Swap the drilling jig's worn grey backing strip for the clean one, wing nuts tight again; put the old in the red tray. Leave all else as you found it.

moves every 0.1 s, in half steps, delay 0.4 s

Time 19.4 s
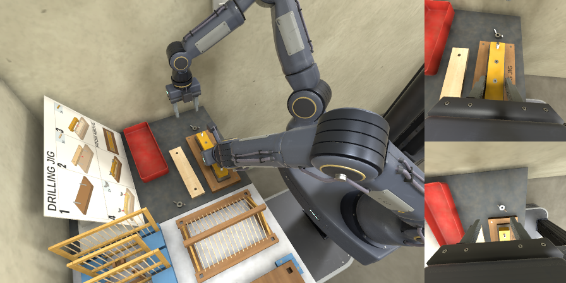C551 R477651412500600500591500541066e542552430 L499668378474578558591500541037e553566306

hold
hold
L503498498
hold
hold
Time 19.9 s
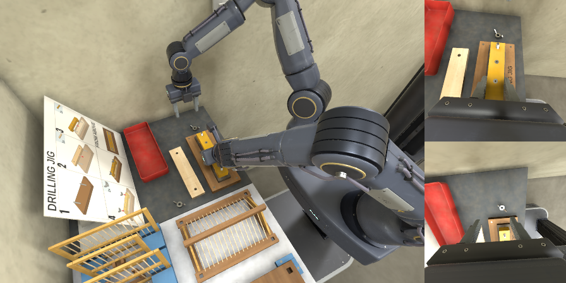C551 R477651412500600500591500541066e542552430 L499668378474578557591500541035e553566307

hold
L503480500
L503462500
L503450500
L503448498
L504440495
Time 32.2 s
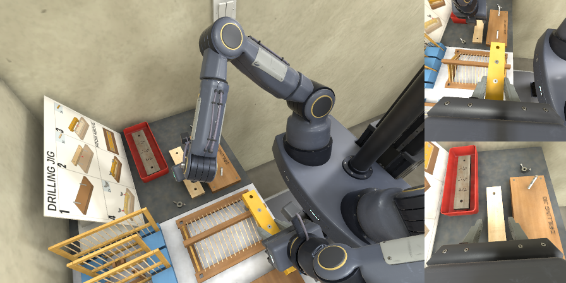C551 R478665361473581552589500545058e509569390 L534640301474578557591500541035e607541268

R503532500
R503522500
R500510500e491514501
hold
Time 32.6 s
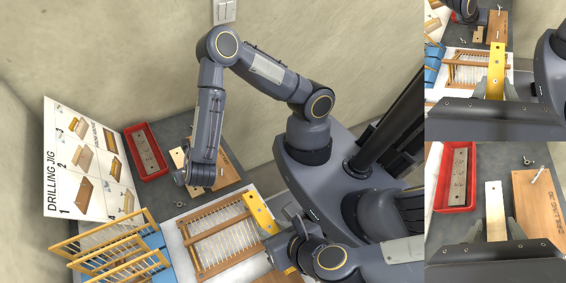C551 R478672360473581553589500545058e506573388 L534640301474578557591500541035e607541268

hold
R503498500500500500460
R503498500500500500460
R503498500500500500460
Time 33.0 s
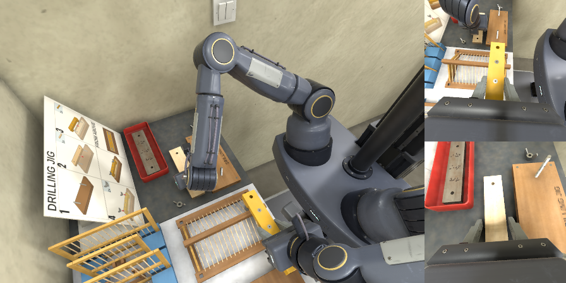C551 R478677360473581552589500545058e504576386 L534640301474578557591500541035e607541268

hold
R501498502
R500498500500500500490
R501498502500500500490
R503498500500500500490
hold
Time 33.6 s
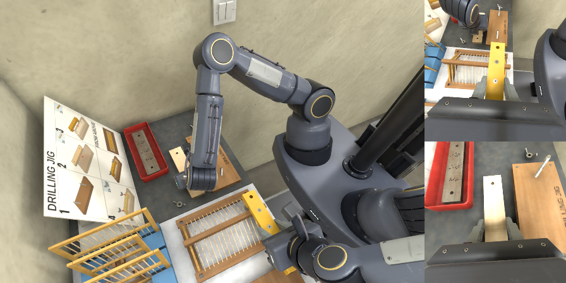C551 R478677360473581553589500545047e504577387 L534640301474578557591500541035e607541268

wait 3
R500470500
R501442502
R511418505
R524416513500502500500
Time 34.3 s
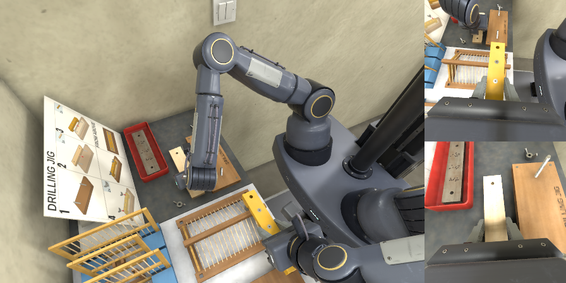C551 R478677360474581552589500545047e504577387 L534640301474578557591500541035e607541268

R554430528500504500500
R583454545e543452541
R594470551502506499500
R585482548502506499500
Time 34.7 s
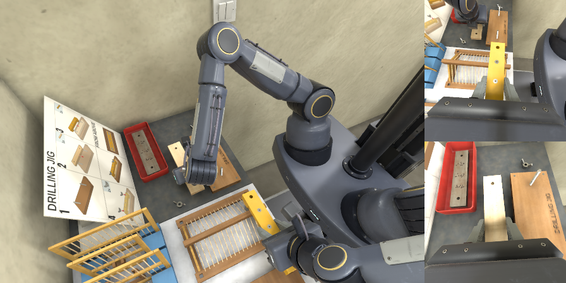C551 R478667361473581552589500545047e508570390 L534640301474578557591500541035e607541268

R559502532
R531518517500502500500
R513520508
R505510504
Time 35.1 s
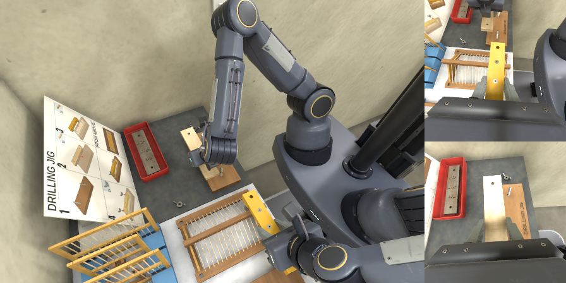C551 R493656368475581553590500543047e518559398 L534640301474578557591500541035e607541268

hold
hold
hold
hold
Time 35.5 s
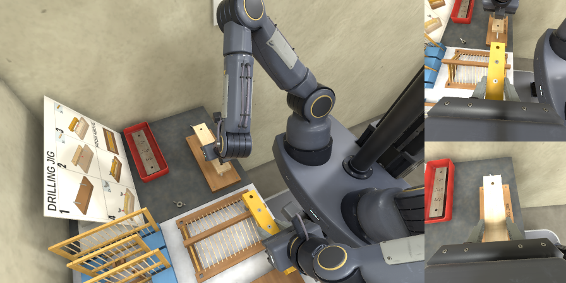C551 R501658373476581553591500541047e520557399 L534640300474578557591500541035e607541268

hold
R503500500
R501504502
R501508502
R501510502
R502508499
R502508499
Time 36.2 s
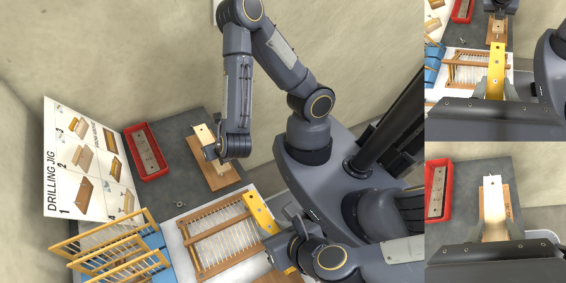C551 R501658373476581553591500541047e519557399 L534640301474578557591500541035e607541268

hold
R501502502
hold
hold
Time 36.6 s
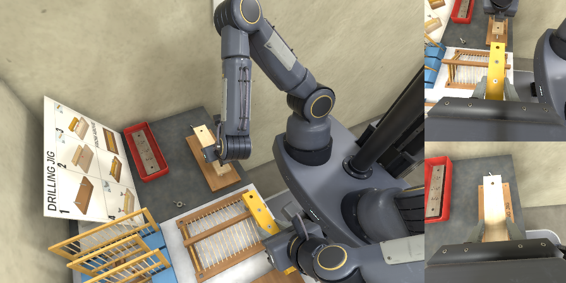C551 R501660373476581553591500541047e518559398 L534640301474578557591500541035e607541268

hold
R503516500
R503532500
R503540500
R502538499
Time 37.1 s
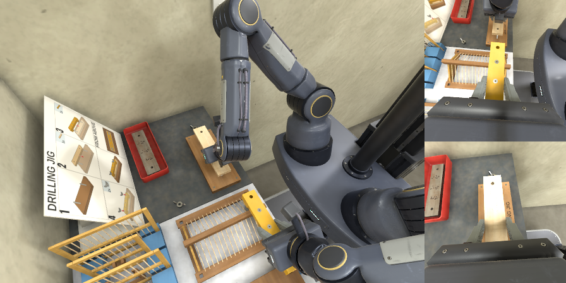C551 R501661373476581553591500541047e517559398 L534640301474578557591500541035e607541268

R503532500
R501522502500500500500e483522497
R503510500
hold
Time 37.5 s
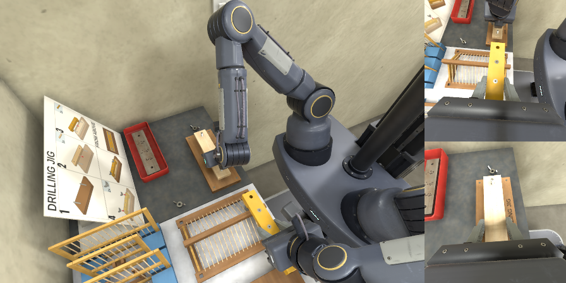C551 R501668373476581554591500541047e514563395 L534640301474578557591500541035e607541268

hold
R501500502500500500515
hold
hold
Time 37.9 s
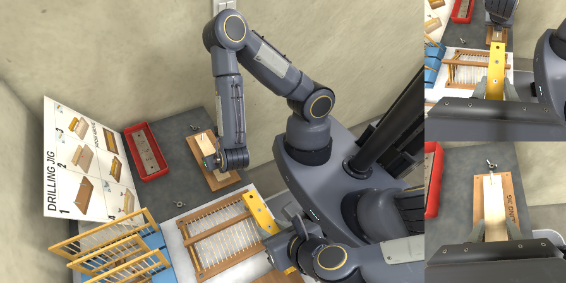C551 R501672373476581554591500541047e511567394 L534640301474578557591500541035e607541268

hold
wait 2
R503482500
R502456499
R500428503500498500478
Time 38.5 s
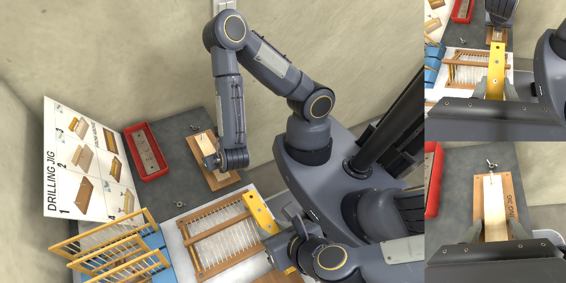C551 R501672373476581554591500541062e511567394 L534640301474578557591500541035e607541268

R497410510498498497500
R487422531489492491500 L498500514
R473456563479480483500 L486504536
R461486588471472476500 L473508563
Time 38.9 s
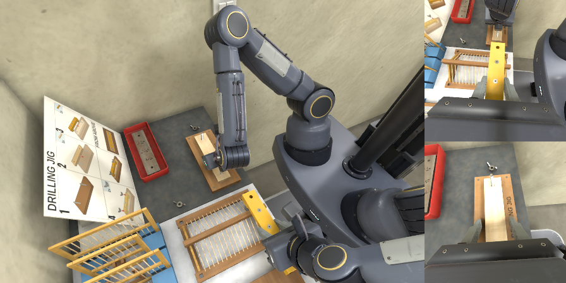C551 R501668373476581554591500541062e513564395 L534640301474578557591500541035e607541268

R458500597467470474500 L464510584
R459502595467468474500 L459512595
R458500597467468474500 L457514599
R459504595467468477500e523510547 L457512599
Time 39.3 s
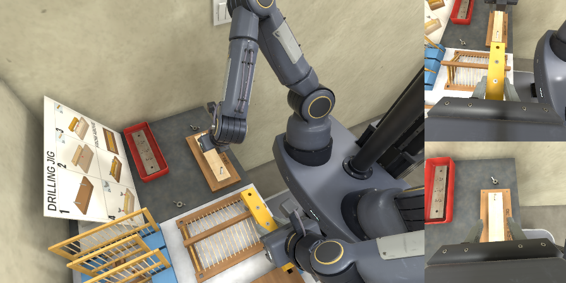C551 R498654379478586545588497548048e529552410 L533640304474578557591500541035e605541268

R462514592467468477500e496528554 L457512599
R472530576475474481500e478540552 L456512601501500502500
R486546539488486489500 L457512599
R498542511 L458512597
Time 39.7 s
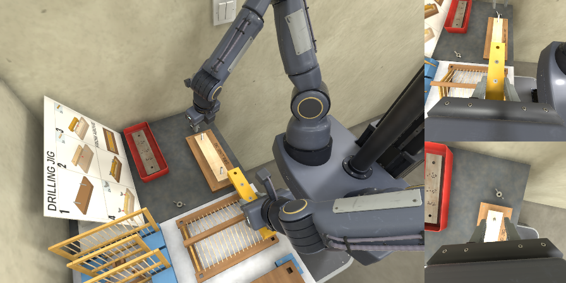C551 R489654400489598519574495567040e545547423 L524643323475578557591500541035e593543273

R503522500500498500500 L458512597
L458512597
L457512596
L461514588
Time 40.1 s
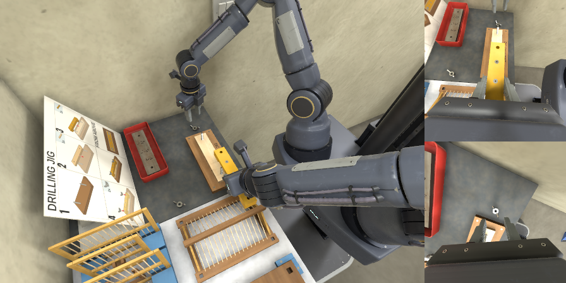C551 R482660415500600500562500578040e542554433 L514646344475578557591500541035e579546283

L468520576
L478526552
L486532532
L491526516
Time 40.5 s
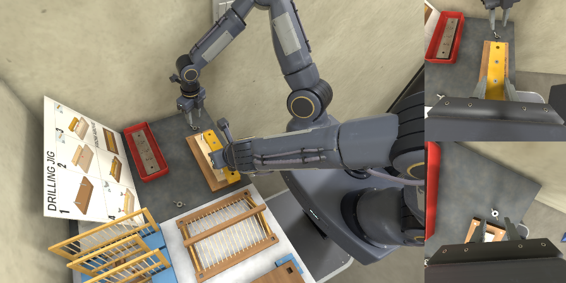C551 R482663415500600500561500579040e541555434 L505649364475578557591500541035e568551298

L497516507
hold
hold
hold
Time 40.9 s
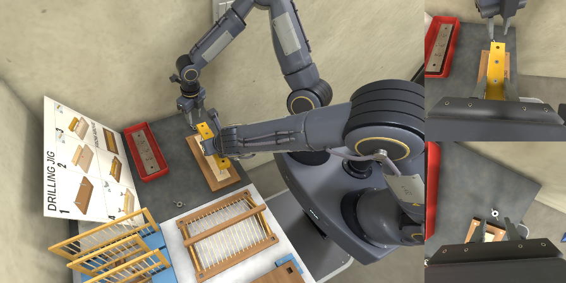C551 R482663415500600500561500579040e541555434 L500655377474578557591500541035e562557309

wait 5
L503498498
hold
L503498498
hold
hold
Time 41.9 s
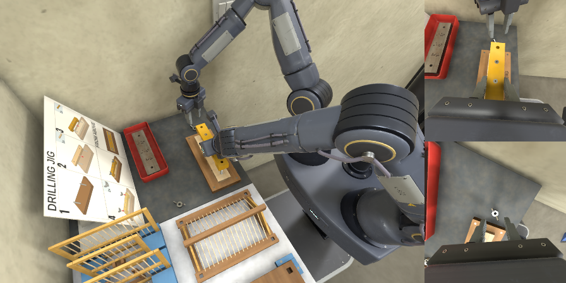C551 R482663415500600500561500579040e541555434 L499657378474578557591500541035e560558309

L502500499
L502504499
L502506499
L502508499
L502508499
L502508499
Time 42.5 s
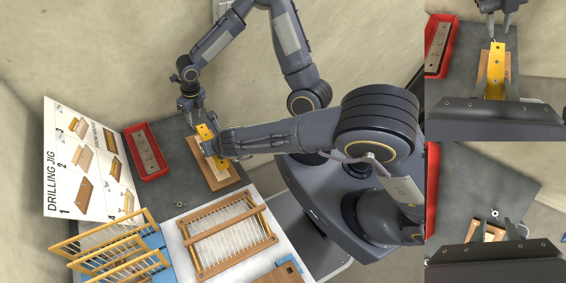C551 R482663415500600500561500579040e541555434 L499658378474578557591500541035e560558309

L503506498
hold
hold
hold
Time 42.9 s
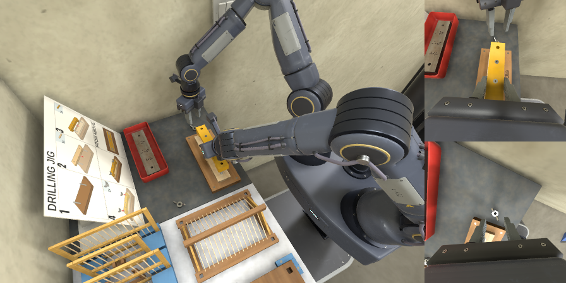C551 R482663415500600500561500579040e541555434 L499660378474578557591500541035e559560309

L503510500
L503522500
L502530499
L502528499
L502522499
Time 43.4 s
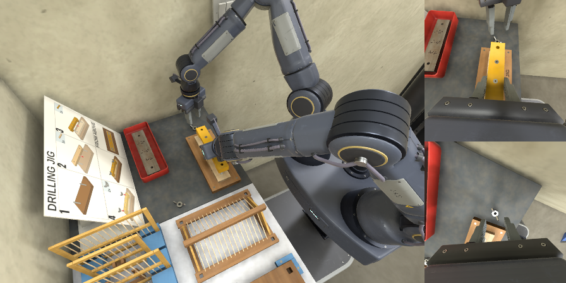C551 R482663415500600500561500579040e541555434 L499660378474578557591500541035e558560309

L503514500
L503506500
hold
hold
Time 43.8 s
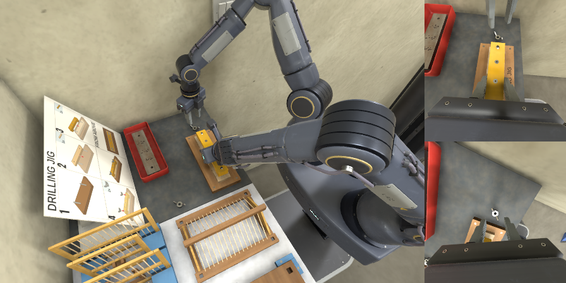C551 R482663415500600500561500579040e541555434 L499667378474578557591500541035e555564308

hold
L503498498500502500520
hold
L504498499500500500500
L503498500
hold
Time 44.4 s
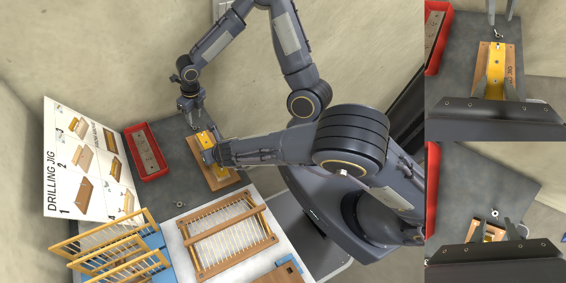C551 R482663415500600500561500579040e541555434 L499668378474578557591500541035e554565307

hold
L503484498
L503456498
L500434493496512501484
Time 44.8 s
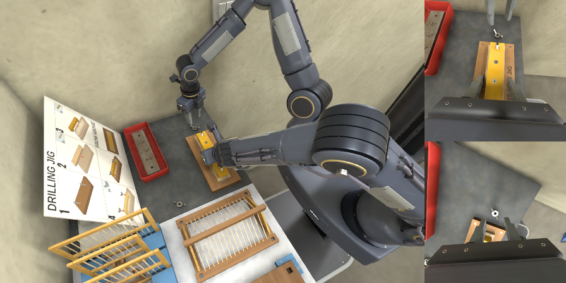C551 R482663415500600500561500579040e541555434 L499668378474578557591500541055e554565308

L492426479490530502500e531468505
L482442461480552507500e509490496
L476470441473570507500
L471490430469584507500
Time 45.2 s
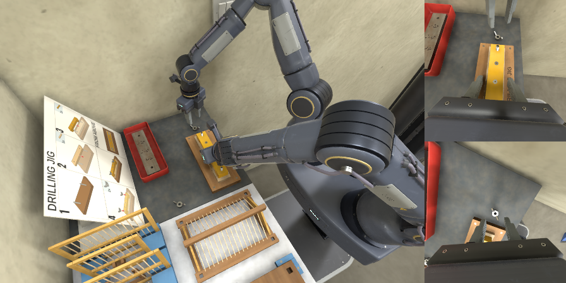C551 R482663415500600500561500579040e541555434 L499665378474578557591500541055e556563308

L468496427466588507500
L468496427467590509500
L470496429471590511500
L470500433475590513500
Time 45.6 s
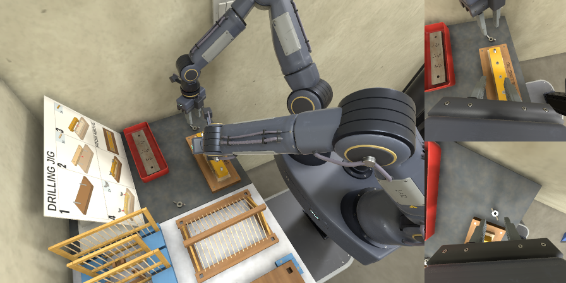C551 R482663415500600500561500579040e541555434 L496653371491584553600507507039e559560308

L471504437479592515500
L473508443484592516500
L471512447487592516500
L472514453493592517500
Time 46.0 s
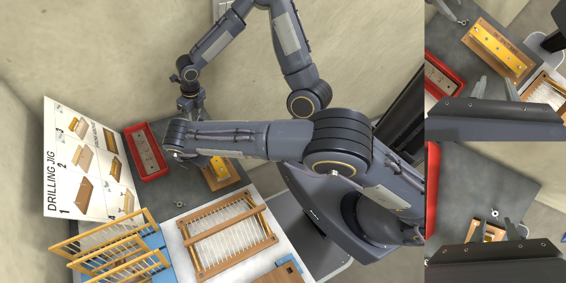C551 R482663415500600500561500579040e541555434 L488652355512595530583507444039e550571310

L475516457495596518500
L476518458500594517500
L474518460500594517500
L478520469499578513500
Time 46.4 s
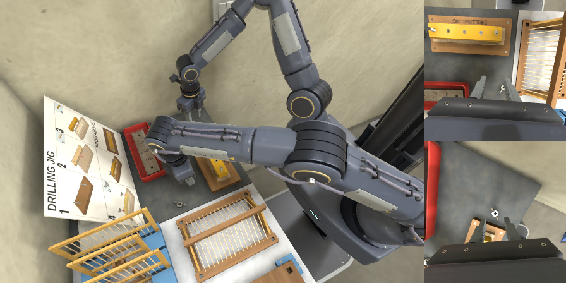C551 R482663415500600500561500579040e541555434 L482654343514599509530504405039e545579311

L486526480500554510500
L495526489499530506500
L500516493500514503500
hold
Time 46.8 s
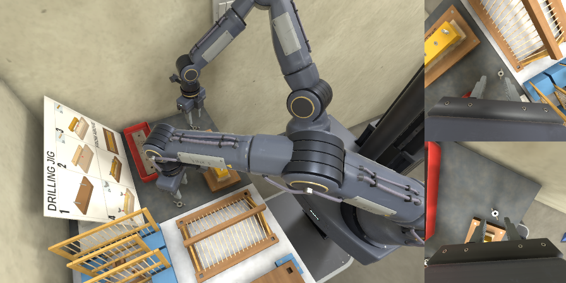C551 R482663415500600500561500579040e541555434 L476658334505600501463503407039e544580307

L502500499
hold
hold
hold
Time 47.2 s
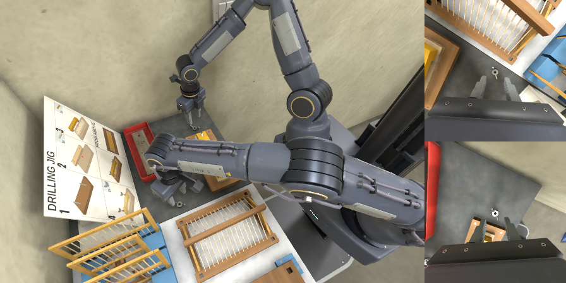C551 R482663415500600500561500579040e541555434 L473663331500600500439500421039e544581305

hold
R502522499500500500497 L503522500
R502546499500500500497 L503548500
R502560499 L503562500
R502552499 L503552500
R504540499 L504542499
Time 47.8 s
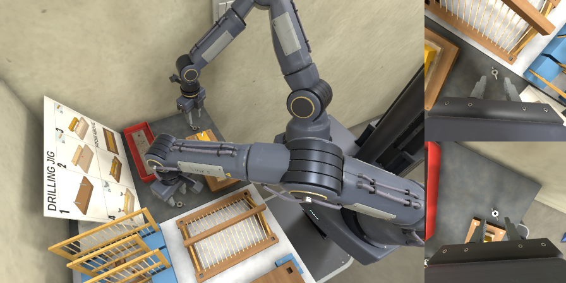C551 R482663415500600500561500579040e541555434 L473663331500600500439500421039e543581305

R502526499 L503528498
R502514499 L503514498
hold
hold
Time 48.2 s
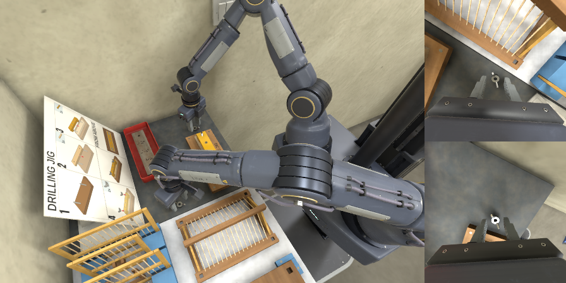C551 R482675415501600500561500579037e535561436 L473675332500600500439500421039e541586306

R502498499500500500463 L503498500501500502460
R502498499
L502498499500500500500
hold
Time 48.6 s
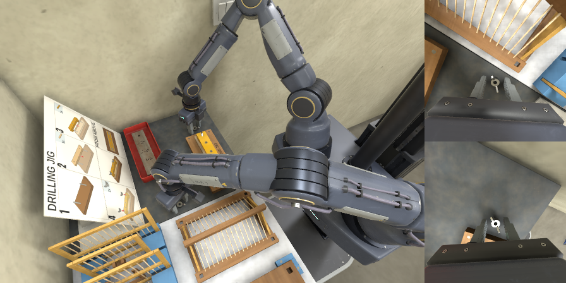C551 R482678415500600500561500579037e532563436 L473678332500600500439500421039e541588306

hold
hold
hold
hold
